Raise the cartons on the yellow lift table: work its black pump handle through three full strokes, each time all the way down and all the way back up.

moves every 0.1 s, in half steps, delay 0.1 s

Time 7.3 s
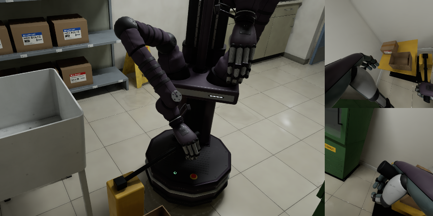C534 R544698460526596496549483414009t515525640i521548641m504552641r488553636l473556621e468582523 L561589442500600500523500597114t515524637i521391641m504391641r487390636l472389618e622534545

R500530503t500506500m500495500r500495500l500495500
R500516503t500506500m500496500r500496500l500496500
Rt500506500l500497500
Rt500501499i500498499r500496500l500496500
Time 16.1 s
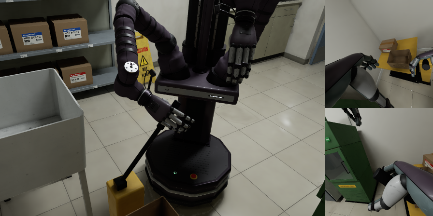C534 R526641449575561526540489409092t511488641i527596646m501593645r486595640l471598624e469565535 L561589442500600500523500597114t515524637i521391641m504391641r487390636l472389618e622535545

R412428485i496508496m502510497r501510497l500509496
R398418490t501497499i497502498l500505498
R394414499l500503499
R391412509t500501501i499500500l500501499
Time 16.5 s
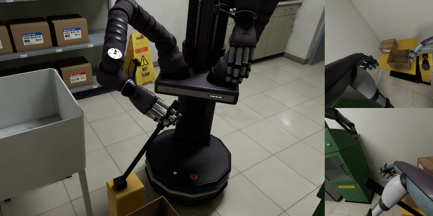C534 R511629447574562526540489409114t514473636i522611641m504609641r487610636l472610619e467564537 L561589442500600500523500597114t515524637i521391641m504391641r487390636l472389618e622535545

R394414519
R403420528t500501501i499499500l500502499
R413430530
R434444529t501501500i500499499
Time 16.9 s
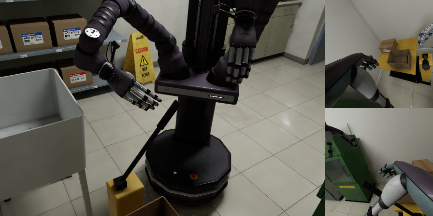C534 R493615450575562525540489409114t514475637i521610641m504609641r487610635l472609619e465563541 L561589443500600500523500597114t515524637i521391641m504391641r487390636l472389618e622535545

R451460523
R474476515
hold
R499496504
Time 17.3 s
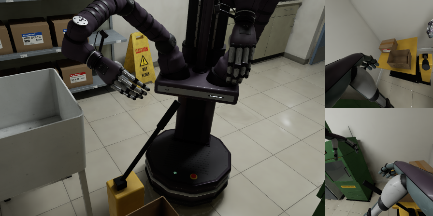C534 R485609453575562525540489409114t515476637i521609640m504609641r487610635l472611618e463562544 L561589443500600500523500597114t515524637i521391641m504391641r487390636l472389618e622535545

hold
hold
hold
hold
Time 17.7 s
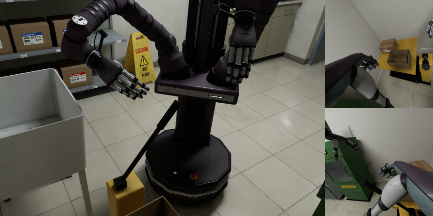C534 R485609453575561526540489409114t515476637i521609640m504609641r487610635l472611618e463562544 L561589443500600500523500597114t515524637i521391641m504391641r487390636l472389618e622535545

hold
hold
hold
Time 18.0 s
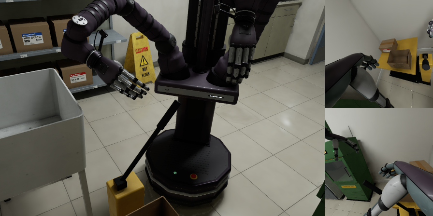C534 R485609453575561526540489409114t515476637i521609640m504609641r487610635l472611618e463562544 L561589443500600500523500597114t515524637i521391641m504391641r487390636l472389618e622535545

hold
hold
R503498502
hold
hold
hold
R502498501
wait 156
done
